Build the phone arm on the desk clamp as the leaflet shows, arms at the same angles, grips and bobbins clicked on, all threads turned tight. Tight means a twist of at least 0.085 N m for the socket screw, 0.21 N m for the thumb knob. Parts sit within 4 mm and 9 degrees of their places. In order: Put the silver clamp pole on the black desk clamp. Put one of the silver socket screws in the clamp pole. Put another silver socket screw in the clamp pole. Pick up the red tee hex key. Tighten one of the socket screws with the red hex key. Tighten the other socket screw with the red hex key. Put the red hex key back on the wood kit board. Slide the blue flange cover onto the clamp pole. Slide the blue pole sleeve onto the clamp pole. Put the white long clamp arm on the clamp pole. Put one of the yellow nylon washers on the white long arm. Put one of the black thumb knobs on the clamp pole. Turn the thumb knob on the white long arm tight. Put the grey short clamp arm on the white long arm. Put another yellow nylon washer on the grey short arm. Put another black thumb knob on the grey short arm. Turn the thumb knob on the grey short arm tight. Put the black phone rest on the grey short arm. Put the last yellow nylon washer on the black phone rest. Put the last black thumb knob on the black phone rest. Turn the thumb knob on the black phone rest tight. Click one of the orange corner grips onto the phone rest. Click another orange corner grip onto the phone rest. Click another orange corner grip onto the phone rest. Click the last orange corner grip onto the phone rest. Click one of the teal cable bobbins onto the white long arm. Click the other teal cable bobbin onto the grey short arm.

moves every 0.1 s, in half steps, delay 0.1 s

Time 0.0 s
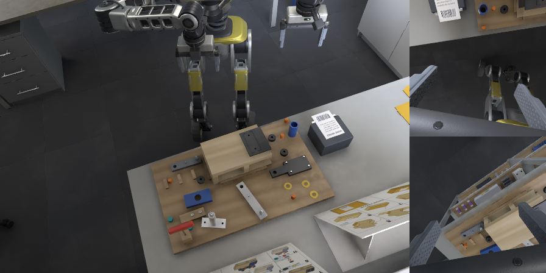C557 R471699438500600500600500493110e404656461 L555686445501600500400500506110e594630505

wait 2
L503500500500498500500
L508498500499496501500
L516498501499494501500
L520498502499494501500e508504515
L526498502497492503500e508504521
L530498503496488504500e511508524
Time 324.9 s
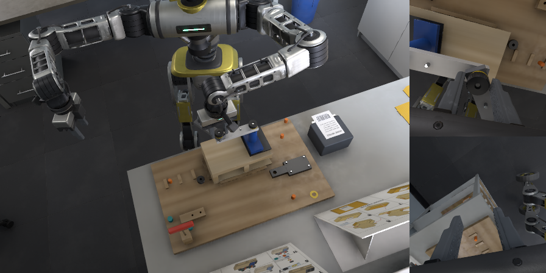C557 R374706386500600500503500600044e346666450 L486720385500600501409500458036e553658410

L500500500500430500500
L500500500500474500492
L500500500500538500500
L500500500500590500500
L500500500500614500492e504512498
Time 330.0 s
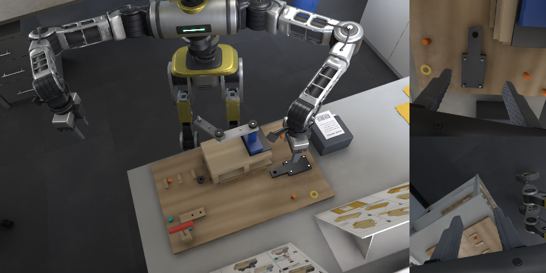C557 R374706386500600500503500600044e346666450 L547744378500600500482500598072e587676436

L514588497499490499500
L503576500e491518489
L500556500500500500500
L499530499
L499512501
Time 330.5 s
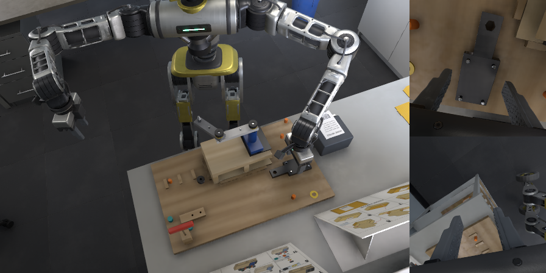C557 R374706386500600500503500600044e346666450 L551764377500600500471500596072e585682434

hold
L500500500
hold
L500508500
L500520503
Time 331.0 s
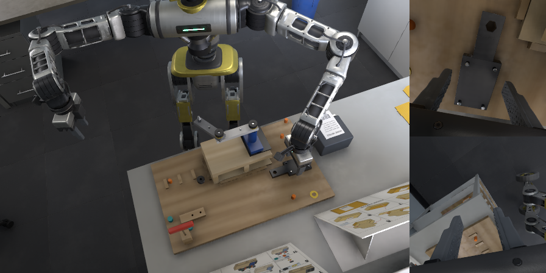C557 R374706386500600500503500600044e346666450 L551766377501600500471500596072e585683434

L500530503499498501500
L500532500
L501524499
L500512500
hold
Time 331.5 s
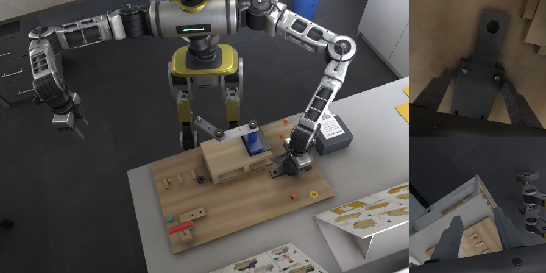C557 R374706386500600500503500600044e346666450 L551773377500600500470500595072e584685433

hold
L500500500500500500466
hold
hold
hold
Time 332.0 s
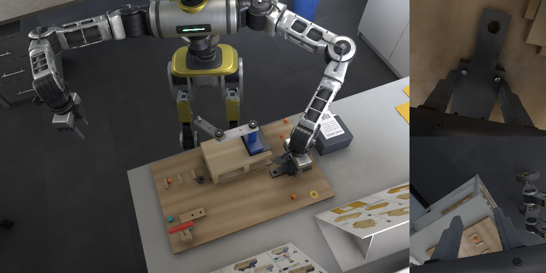C557 R374706386500600500503500600044e346666450 L551773377500600499470500595057e584686433

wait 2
L500486500
L500470500
L500444500
L500420500
L500402500
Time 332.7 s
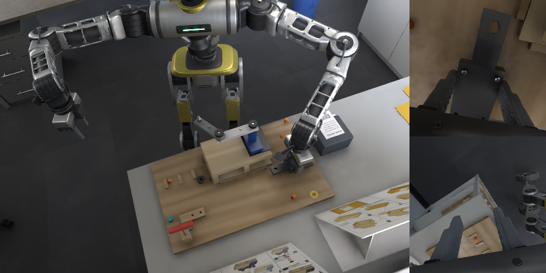C557 R374706386500600500503500600044e346666450 L551764377500600499470501595057e585683434

L500394500
L500390500e509462511
L500390500e503462508
L493394502e502466504
L485404505
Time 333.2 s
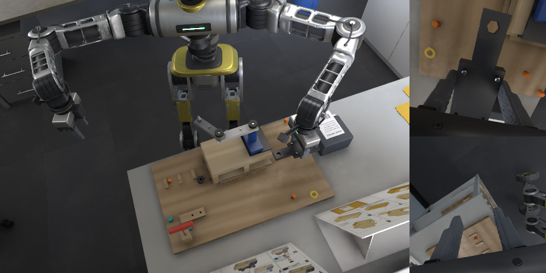C557 R374706386500600500503500600044e346666450 L551735377500600499470501595057e589674439

L464420512
L443440520
L420460529
L405472534
L396478537e468480458
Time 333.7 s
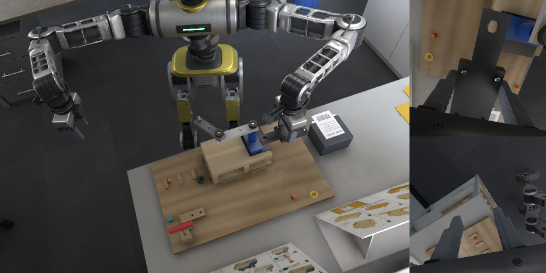C557 R374706386500600500503500600044e346666450 L536718383500600499470501595057e587668436

L396478537e462476456
L396478537501498501500e456476453
L398478536e448476451
L398478536e441476449
L401480535e435474452
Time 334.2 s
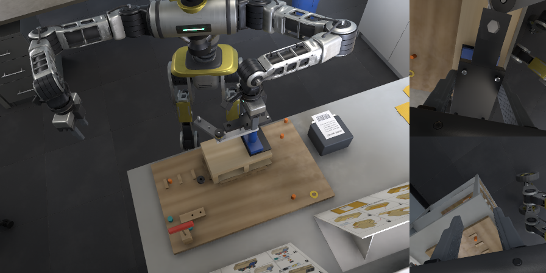C557 R374706386500600500503500600044e346666450 L508712393500600499469501595057e575662424

L410486534
L424494528
L448502520
L471508511
L487506505
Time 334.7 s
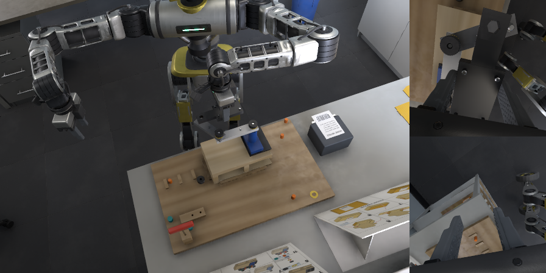C557 R374706386500600500503500600044e346666450 L489710400500600499469501595057e560658413

L497502500
hold
hold
L497502509500498500500
L496504518
L494510524
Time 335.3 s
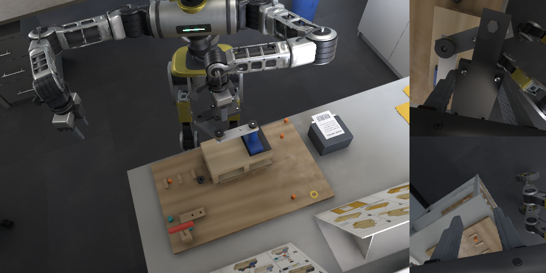C557 R374706386500600500503500600044e346666450 L487711401500600500468500595057e559658413

L492518526
L495526517500500500500
L499528507
L500522503
L500512500
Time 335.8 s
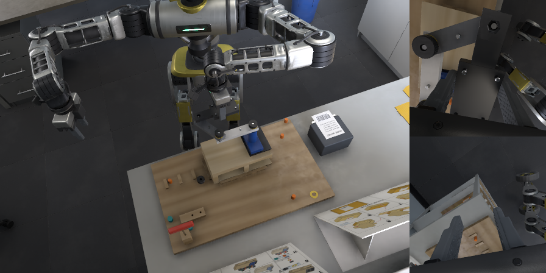C557 R374706386500600500503500600044e346666450 L486717406500600499468500595057e558660412

hold
hold
hold
L500506500
L500512500
L501514499
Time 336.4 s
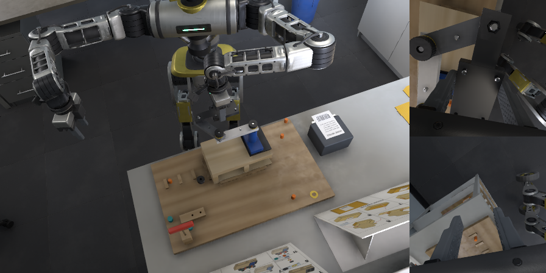C557 R374706386500600500503500600044e346666450 L486718406500600499468501595057e558661412

L501512499
L500508500
hold
hold
L501502499500500500515
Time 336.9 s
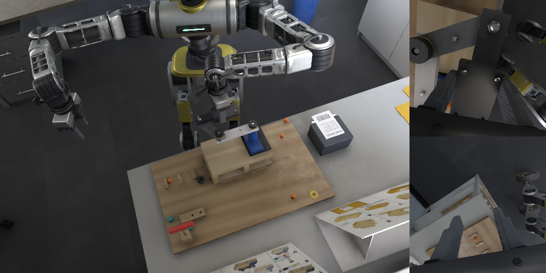C557 R374706386500600500503500600044e346666450 L486721406500600499468501595057e558662411

hold
hold
L500500500
L499496501
L499482501
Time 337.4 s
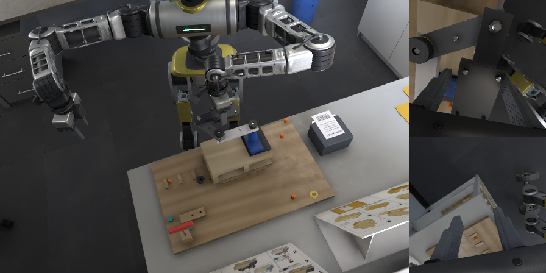C557 R374706386500600500503500600044e346666450 L486721406500600499468501595072e558663411

L500466500
L501442499500498500500e500466508
L506428497500496500470e505460513
L518436487500490500500e515470517
L533456476500484500500
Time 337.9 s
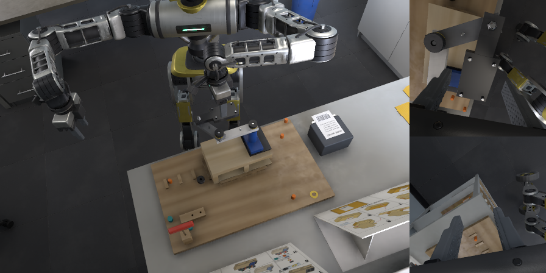C557 R374706386500600500503500600044e346666450 L487710405499600499467501594072e559656413

L554488463500474500500
L569518453500466500500
L579536445501460499500
L582540442501458499500
L582540442500460500500
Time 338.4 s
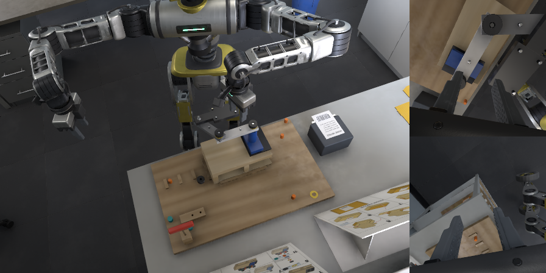C557 R374706386500600500503500600044e346666450 L504709393500600500440500580042e569659419

L582540442499460499500e536520529
L582542442499458499500e529516525
L580540444500458500500
L580540444500460500500
L582540442500460500500
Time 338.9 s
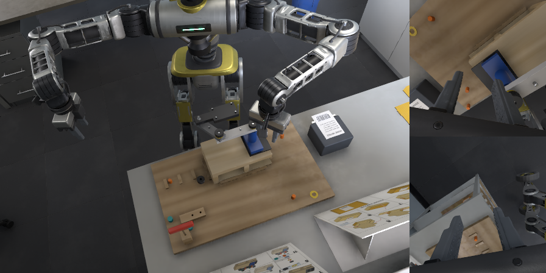C557 R374706386500600500503500600044e346666450 L526720378500600500414500552042e579665426

L582540442500460500500
L582542442499458499500
L580540444499458499500
L580540444500460500500e491514489
L578542444500460500500e484512482
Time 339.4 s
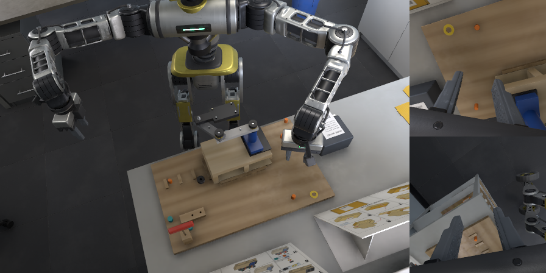C557 R374706386500600500503500600044e346666450 L546730364500600500402500519042e580671427

L573546446499462499500e478514477
L561554456499468499500e478524477
L546566466500476500500
L526584478499486501500
L508598488
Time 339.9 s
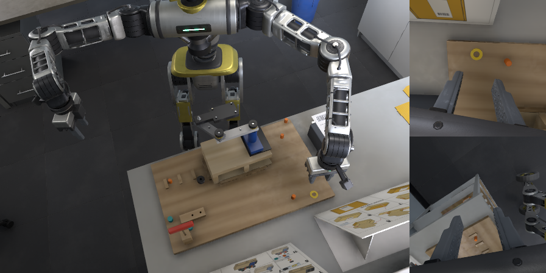C557 R374706386500600500503500600044e346666450 L565747351500600501401500486042e574677421

L498598496499500499500
L499588499
L499566499
L499542499
L499520499
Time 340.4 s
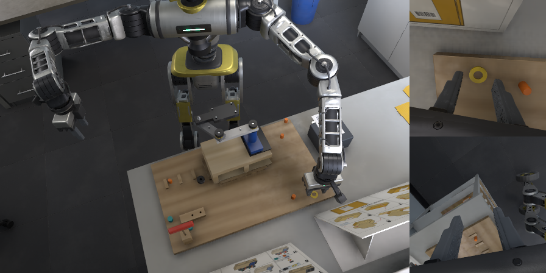C557 R374706386500600500503500600044e346666450 L566768350500600501401500485042e568689418

hold
hold
hold
L501506501
L500512503499500501500
L499514501
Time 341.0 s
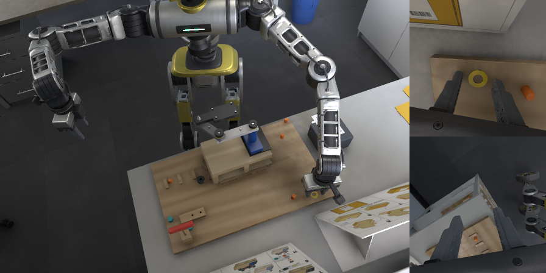C557 R374706386500600500503500600044e346666450 L566771350500600500401500485042e567691417

L500512500
hold
L500504500
L500502500500500500497
hold
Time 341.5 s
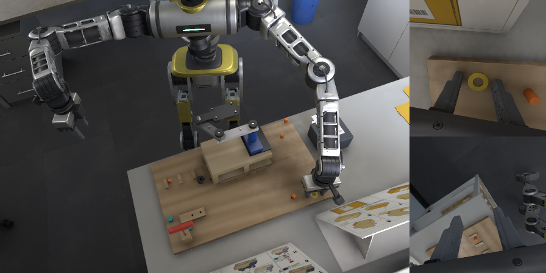C557 R374706386500600500503500600044e346666450 L566774350499600500401499485042e567692417

hold
L500502500500500500497
hold
L500502500500500500497
hold
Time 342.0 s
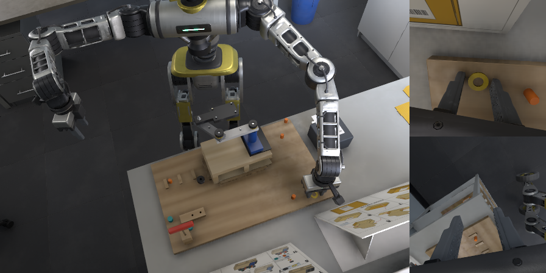C557 R374706386500600500503500600044e346666450 L566774350500600500401500485033e567692417

L499502499500502500497
hold
L499502499500500500497
hold
L500502500500500500497
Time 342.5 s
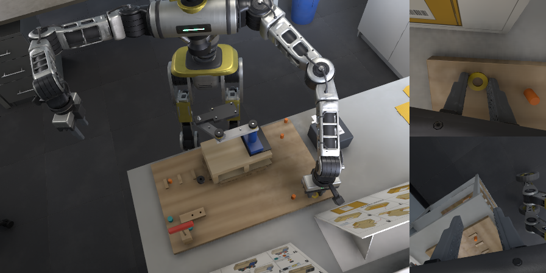C557 R374706386500600500503500600044e346666450 L566774350500600500401500485028e566692417

hold
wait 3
L497488500e506486503
L497474500e511476505
L496452502499502501500
L489436509500506500500
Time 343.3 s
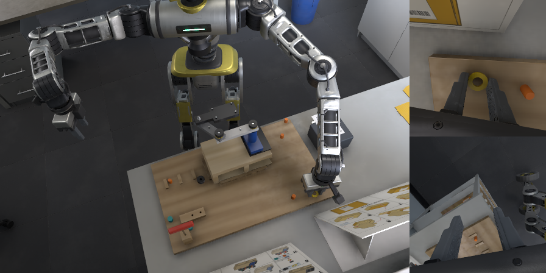C557 R374706386500600500503500600044e346666450 L565770350500600500401500486027e568690417

L472428515500512500500
L453430524500518500500
L436438533500526500500
L425446539500532500500e519466515
L419448542501534501500e510468507
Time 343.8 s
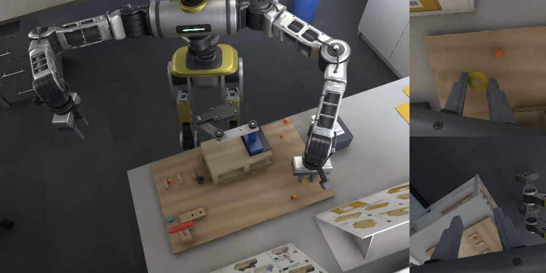C557 R374706386500600500503500600044e346666450 L554752357500600499400500503027e576680423

L418450543503534500500
L418450543501534501500
L418450543501534501500
L418450543500534500500
L415448543500536500497
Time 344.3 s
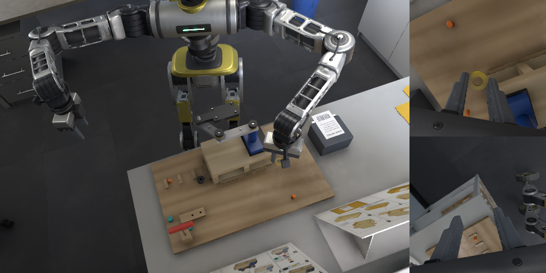C557 R374706386500600500503500600044e346666450 L532738368500600499406500534026e577673424

L416448542501536501500e478470482
L418450543503534500500
L418450543501534499500
L418450543500534500500
L418450543501534501500
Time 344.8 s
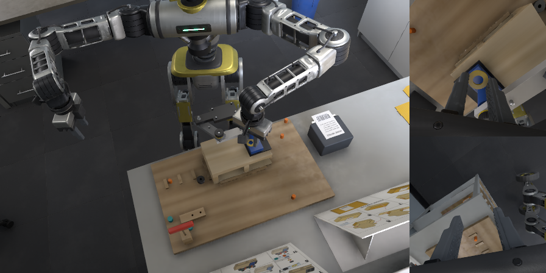C557 R374706386500600500503500600044e346666450 L509724380500600499422501563026e571666419

L418450543501534501500
L419450542500534500500e450468475
L419448542500534500500e443462476
L418448543501534501500
L419452542501534501500
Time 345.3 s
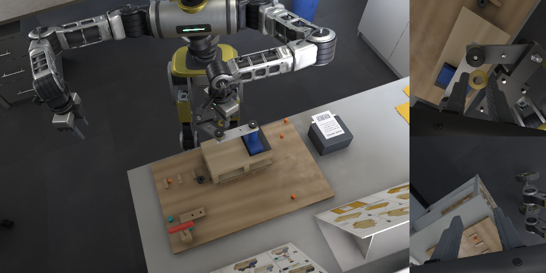C557 R374706386500600500503500600044e346666450 L487710392500600500446500584026e558658412

L426466538500530500500
L436484533500526500500
L455512524501518501500
L474536514501512501500
L489542506
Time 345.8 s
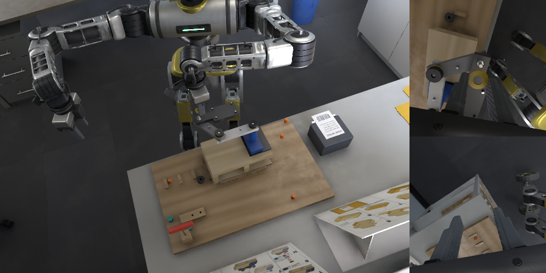C557 R374706386500600500503500600044e346666450 L471706400500600500467500594026e543654407

L497536503
L500520500
hold
L501500499
hold
L500502500
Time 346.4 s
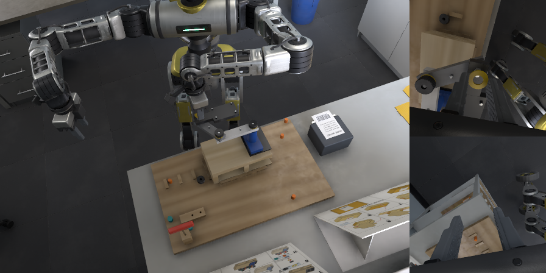C557 R374706386500600500503500600044e346666450 L470713401500600500468499595026e542658406

L499506499
L497512497
L498520496
L499526499e499504499
L500520500e499504499
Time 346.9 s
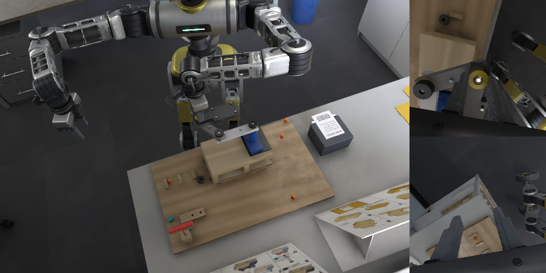C557 R374706386500600500503500600044e346666450 L470716400500600500468499595026e542660406

Le500500500
L500502500
hold
hold
R513508498500486500500 L500500500500500500516
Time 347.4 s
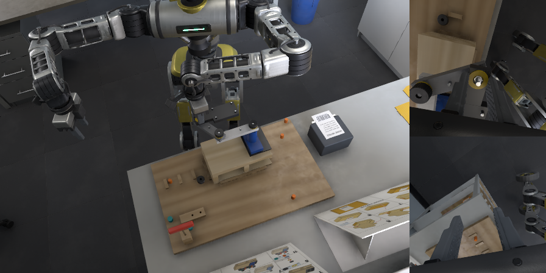C557 R374706386500600500503500600044e346666450 L469718400499600500468500595026e541660406

R528520494500468500500 L500498500
R548534487500446500500 L500484500
R565544484500426500500 L503466500
R576554484500414500500 L515450495500494500500
R583558482499406499500 L532444492500488500500
